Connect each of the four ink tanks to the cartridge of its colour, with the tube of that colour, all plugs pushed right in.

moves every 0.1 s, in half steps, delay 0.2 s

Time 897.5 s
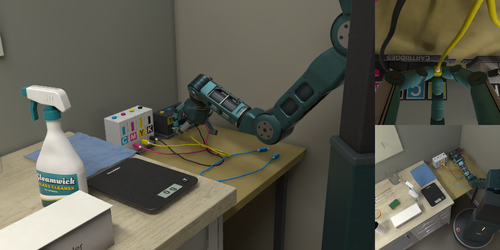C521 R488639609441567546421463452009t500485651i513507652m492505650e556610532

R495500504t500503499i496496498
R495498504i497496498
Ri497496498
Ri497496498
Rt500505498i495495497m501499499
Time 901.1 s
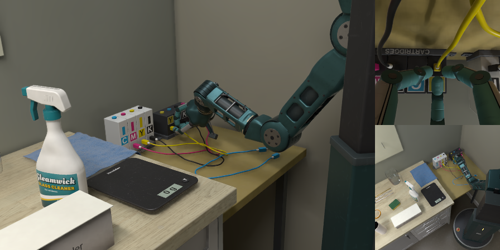C521 R490636607435556551425459448015t500480651i517510652m493504647e563616526

R509496492i500500501
R506500495i500500501
Rm498501501
hold
R500498500
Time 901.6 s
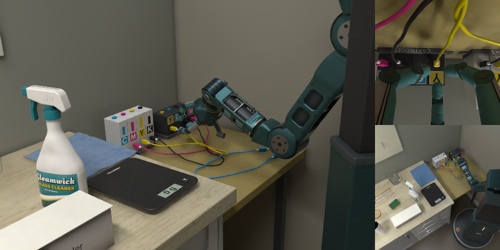C521 R495635603435556551425459448027t500478652i519511653m482510652e565618524

hold
hold
R499500502494506505500
R499498502487512510500
R502498501479516515500
R502500501472522521500
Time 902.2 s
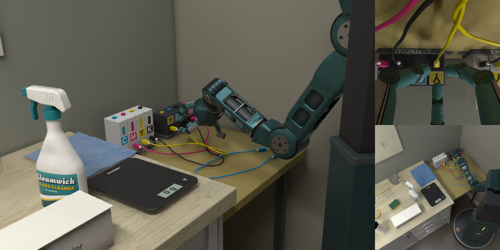C521 R494634603435556551425457450027t500478652i519511653m481511652e565618524

R502502501455538534500
R500500500438554546500
R500500500431560553500
R500500500430560555500
R502500501430558555500
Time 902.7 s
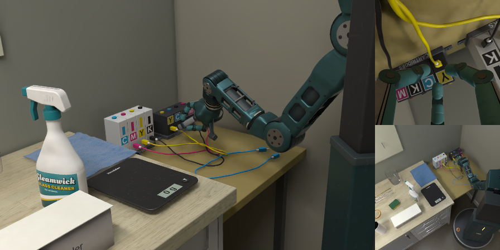C521 R495634604435556551432427494027t500478652i519511653m481511652e563614530

R502498501430558555500
R500500500430560555500
R500500500432558554500
R500500500440550548500
R501500498455538537500
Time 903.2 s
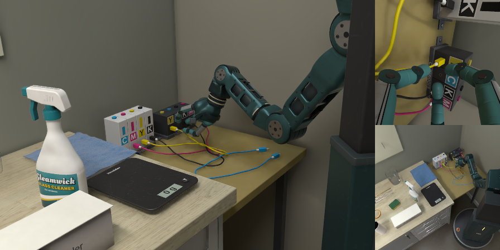C521 R495634604435556551500432574027t500478652i519511653m481511652e568613537

R513498492475522521500
R525498483492510507500
R531498478500514500500
R535498476500528500500
R536498475502542501500
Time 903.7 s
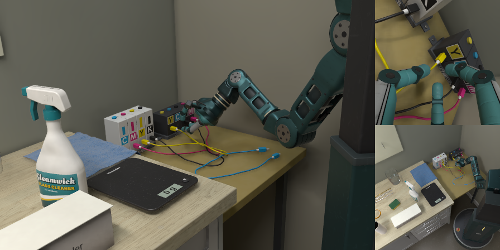C521 R498634602436556553533459585027t500478652i519511653m481511652e574617532

R535498473502552501500
R533498475500556500500
R532498477500558500500t500499500
R531498478500558500500
R530498480500558500500
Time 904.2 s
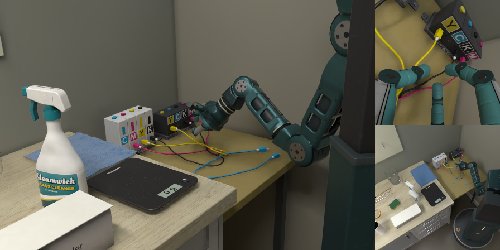C521 R509633596465556575566459563027t500478652i519511653m481511652e578624517

R529500481500558500500
R529502481500558500500
R529502481500558500500
R527500483500558500500
R527500483501558498500
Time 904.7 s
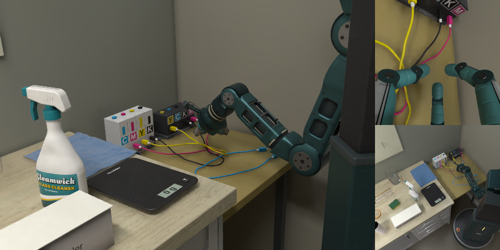C521 R518633590508556582589459519028t500477652i519511653m481511652e575624512

R526500485501558498500
R528502486500558500500
R529502484500558500500
R532504484500558500500
R532504484500558500500
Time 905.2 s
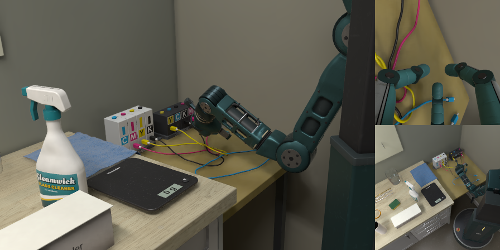C521 R526633586546556569588458475028t500477652i519511653m481511652e567621513

R533506485500558500500
R535506486500556500500
R534508488500550500500
R530510490500542500500
R527510490500534500500
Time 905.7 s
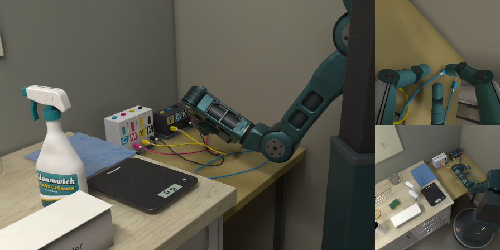C521 R536635581577556532559459431028t500477652i519511653m481511652e557615519

R522510491500526500500
R519514494500516500500
R515514496500508500500
R511512498
R506508499
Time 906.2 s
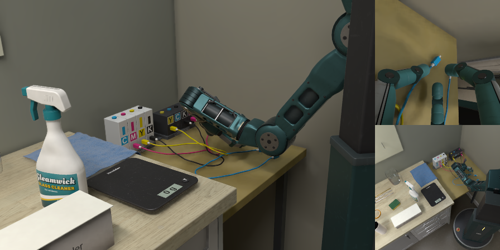C521 R542638578582556512540459418028t500477652i519511653m481511652e556614522

R503504500
hold
hold
R510500503
R525502503
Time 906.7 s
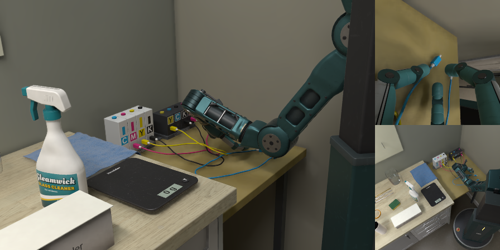C521 R544640578582555511539458418028t500477652i519511653m481511652e558615522

R538508506
R545512506499498502500t500502500i499499500m501499500
R541518505t500502499i496497498m503498498
R532522504t500501500i499499500m501499500
R518522503t500502499i496498498m503498499
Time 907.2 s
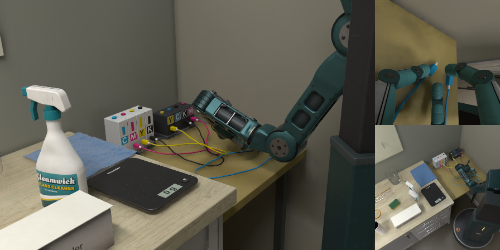C521 R553642579582556512540459418025t500479652i518510652m482510652e565619520

R506520502t500505498i493496497m507496497
R503514500t500500501i501501501m499500501
R500508500t500500501i499499500m501500500
R500504500t500498502i502501502m498501502
Rt500502501i497499501m502499501
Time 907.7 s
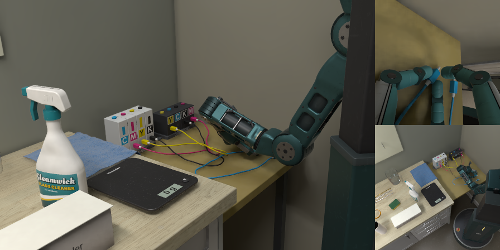C521 R556647579582556512540458419018t500482651i514508651m486508651e567620519

Rt500502501
Rt500503501i496498500m503498501
Rt500499501i498499500m499500500
Rt500502499i496497498m504498498
Rt500506497i492495495m509495495
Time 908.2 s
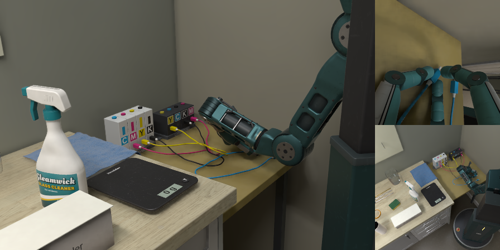C521 R556647579582556512541459418013t500485652i512507652m487508653e567620519

Rt500508496i489494493m512493493
R500496500t500506497i494496496m509495495
R500488500t500504499i500500501m506497498
R495476504t500503499i504502503m504498498
R487468508
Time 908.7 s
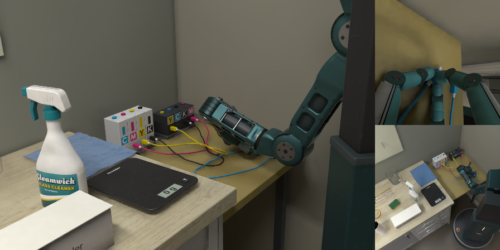C521 R556646579582556512540458419005t500486652i503502647m488507652e567620519

R472466514500490500500
R460466520500478500500
R456472522500466500500
R459480522500456500500
R461486519500452500500
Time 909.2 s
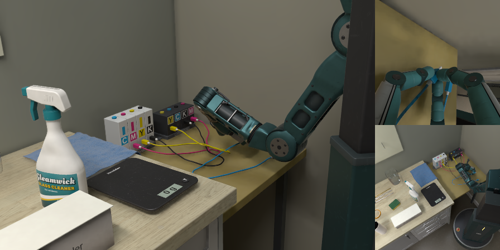C521 R549638583580556521549458423008t500485652i506504650m487507652e563618521

R464488518502450501500
R464492518502450501500
R466492519500450500500
R467494518500452500500
R470496517500452500500
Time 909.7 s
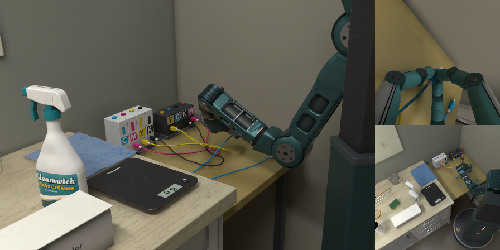C521 R537634590560556557580459457008t500485652i507504650m487507652e567621516

R470496517500450500500
R471496519500450500500
R471496519502452501500
R471498519502450501500
R471498519500450500500
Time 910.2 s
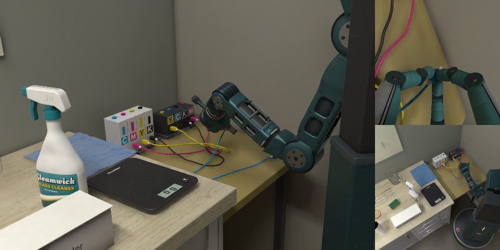C521 R528633595528556578591459497008t500485652i507504650m487507652e574624514

R471498519500450500500
R470500520500450500500t500504498i499500500m505497498
R470500520500450500500m504497498
R469500522500450500500
R468502523500450500500m505497498
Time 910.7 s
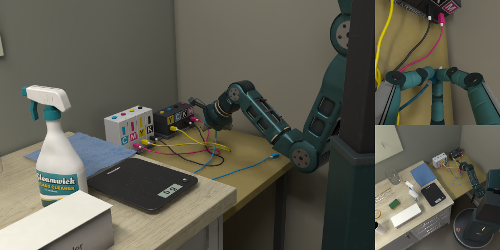C521 R520633600494556583585459534008t500486652i506504650m487507652e578624515

R467504525500450500500i501500500
R467504525500450500500
R464504525500450500500
R463506527500452500500
R463506527500456500500
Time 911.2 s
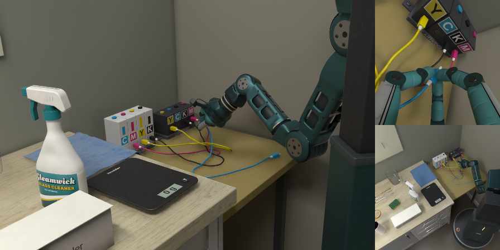C521 R508634607454555569557459571008t500486652i507504650m487507652e577620528

R464508525500464500500
R468510523500474500500
R471510519500484500500
R477510515
R483510513
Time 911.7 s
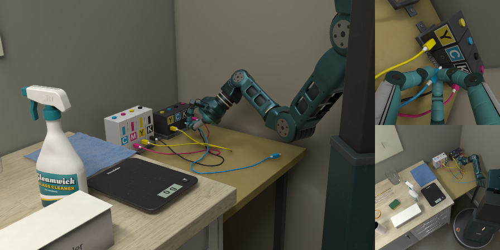C521 R499636613436555553535459584008t500486652i507504650m487507652e573613539

R488508509
R494506505
hold
R500500500
hold
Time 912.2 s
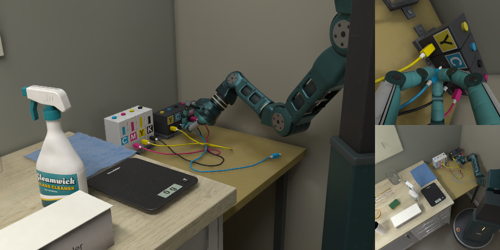C521 R496638615435555552533459585008t500486652i507504650m487507652e570610543

hold
R496502502
R495504504498498499500
R494502505
R495500506
R494500505
R494500505
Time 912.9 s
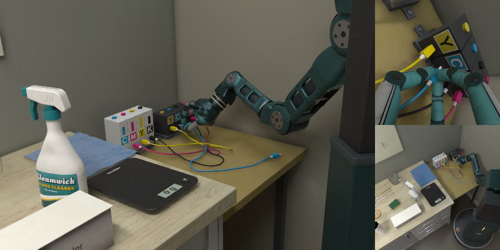C521 R495639616435556551532459585008t500486652i507504650m487507652e570609544

R494500505
R496500505
hold
Rt500504498i498499499m507496497
Rt500505498i497498498m508495496
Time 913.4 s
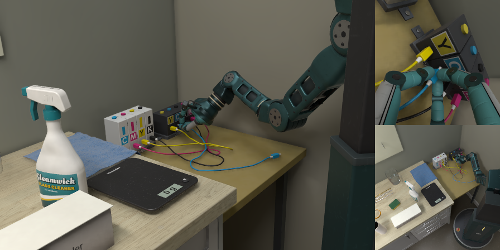C521 R493639617435556551532459585008t500486652i507504650m487507652e569607545

Rt500506497i496498497m509495495
Rt500510496i493496496m513492493
R496500502505500504500t500518490i485491489m523487484
R496502502507500508500t500526484i478487481m532482474
R495504504t500526483i478487480
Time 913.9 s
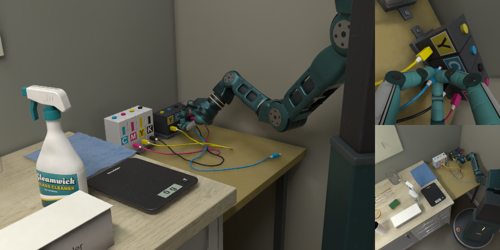C521 R493639617435556551532459585004t500486652i503502647m488507652e569607545

R492506507m532482474
R490506507
R488508509i479488481
R487508510
R487508510
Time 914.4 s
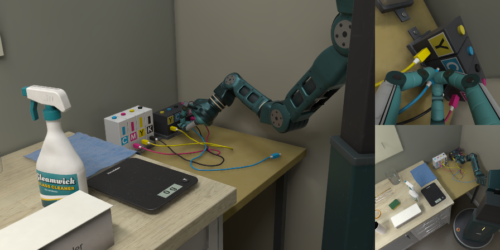C521 R493638618433552553534458584002t500487651i501501646m489506651e569608545

R484508511
R483510513
R482510514
R479510515
R484510511
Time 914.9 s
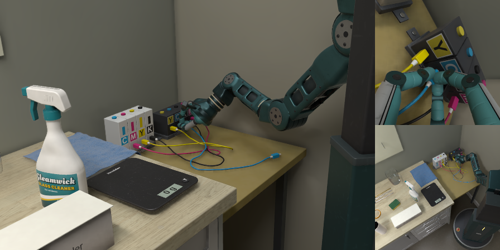C521 R492638618433552553534458584001t500487651i501501646m489507651e568607546

hold
hold
R492504504t500523486i482490485m529483477
R498500499t500512494i495497496m516490489
R501500498t500498500i510506504m500500499
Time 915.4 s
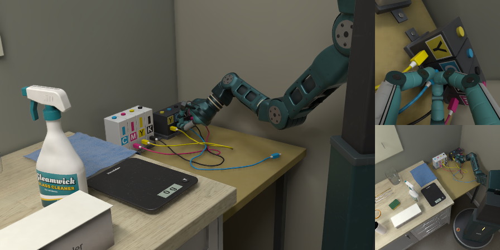C521 R491639619433552553534458584001t500487651i501501646m489507651e568607546

R501500498t500493501i516509506m494503501
R504498495t500493501i518510507m494504501
R508498493i511506504
R512496491m495503501
R517490487t500498500i505503501m494503501
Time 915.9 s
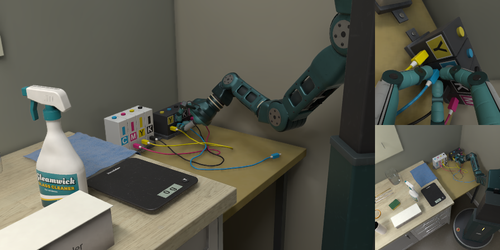C521 R492638618433552553534458584020t500480652i515509652m484509652e569608545

R523474479i502501500m494503501
R529458471500502500500m497502500
R538452459500520500500m501500500
R548452446500538500500
R551460438498550499500m502499500
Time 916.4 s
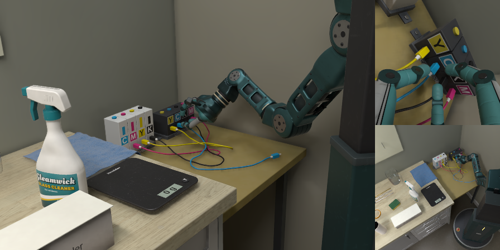C521 R498631613435552555536458583030t500478652i519511653m478513653e573614538

R551466438500556500500
R550474440500558500500m501499500
R548482441500558500500
R546490444500558500500
R548494446498558499500
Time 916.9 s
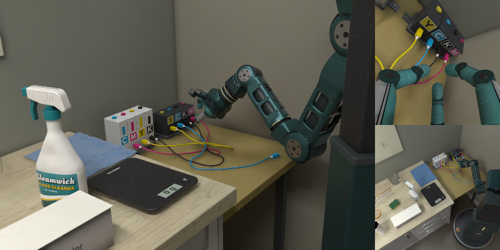C521 R513622597468553578570458557028t500478652i519511652m480511653e577623518

R546498447498558499500
R545502449499558502500
R544508450499558502500
R547512450498558499500
R547516450498558499500
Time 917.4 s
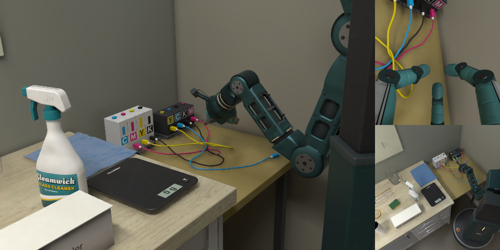C521 R527621583512554583590459513028t500478652i519511652m481511653e577625508

R548518451500558500500
R551526451500558500500
R551532451497558500500
R549536454497552500500
R545538463500544500500
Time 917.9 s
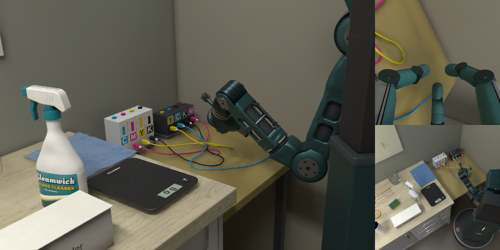C521 R541627568553555564584459466028t500478652i519511652m481511653e576625505

R537538473500532500500
R531534481499522502500
R523530489500512500500
R514524495500504500500
R508516499
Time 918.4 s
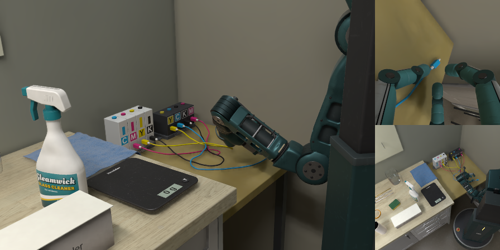C521 R551636560570556545570459442028t500478652i519511652m481511653e579626503

R504508501
R502504501
hold
hold
hold
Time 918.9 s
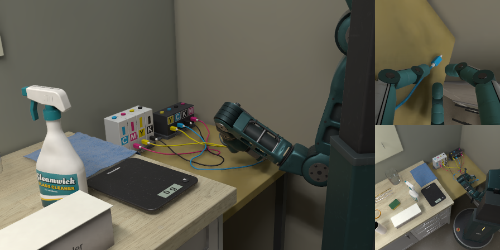C521 R554640559571556544569459441028t500478652i519511652m481511653e582627502

R509500504
R520502513
R533506519500504500500
R539510524t500502500i498499500m502499500
R535516523500504500500t500503499i496498498m505497498
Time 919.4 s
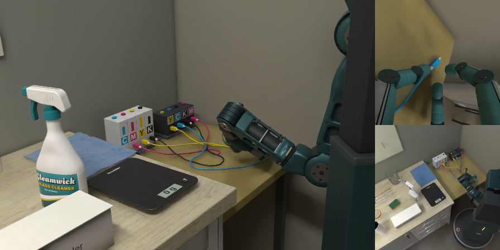C521 R558641562571556543568459440028t500478652i519511652m481511653e584627502

R528522516t500501500i499499500m501499500
R516522509
R508520506
R503514502
R500508500t500502500i498499500m503498500
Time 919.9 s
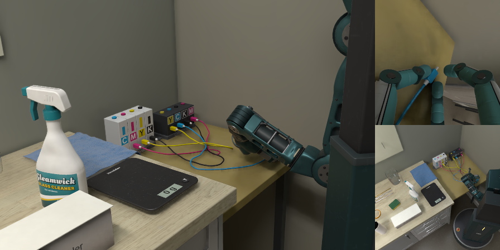C521 R564646566572556541567459439024t500479652i518510652m483510653e589628501

R500506500t500507501i496498500m505497500
Rt500503501
Rt500504501i496498500m504498500
Rt500499500i496498500m499500500
Ri496498500
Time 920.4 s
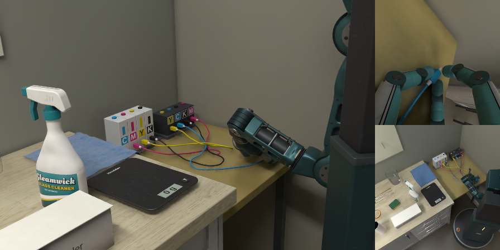C521 R564647566572556542567459439015t500485653i514508652m487508653e589628501

Rt500503499i497499499m504498498
Rt500507497i494497496m509495496
Rt500510495i490494493m513492493
Rt500510495
R501500498t500508497i496498498m511494495
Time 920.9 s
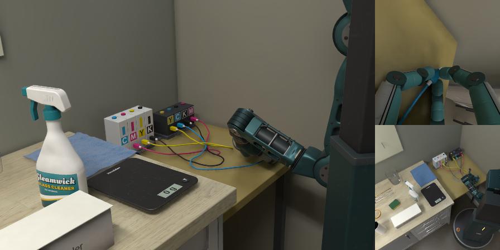C521 R564647566572556541567459439009t500486652i509505650m487507652e589628500

R500494500t500505498i504502502m507496497
R498486499t500504499i506503504m505497498
R493474500t500504498i505503503m506497497
R486464499
R467456498498498499500
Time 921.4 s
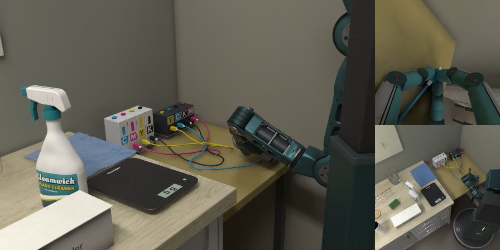C521 R564644566572556541567459439008t500486653i507504650m487507653e588628501

R444450496498492499500
R422448492500476500500
R408452489500458500500
R407460491500450500500
R412470492500448500500t500506497i499499499m507496496
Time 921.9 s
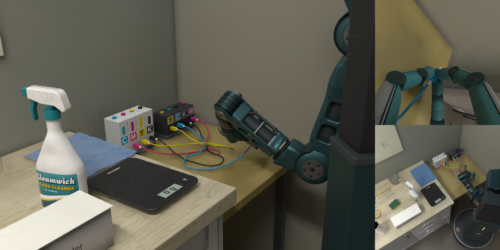C521 R550632565566556550575458448009t500486652i508505650m488507652e579626505

R416478493500446500500t500507497i498499499m508495496
R419484492500446500500t500506497i499499499m507496496
R423488493500448500500i498499499m508495496
R425492494500448500500t500507497i498499499m510494495
R425494494499446502500t500508496i497498498m511494494
